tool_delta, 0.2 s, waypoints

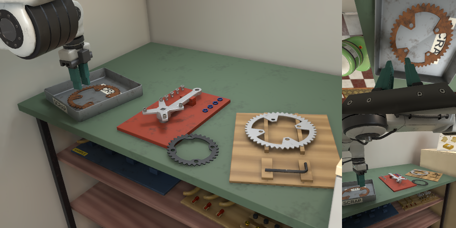R -328 487 1126, 0 100 -1, 50 1 87, 28. Base. Camera 575, -4 48 87, 100 9 0

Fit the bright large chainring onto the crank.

R402510500500500465500 B500500500
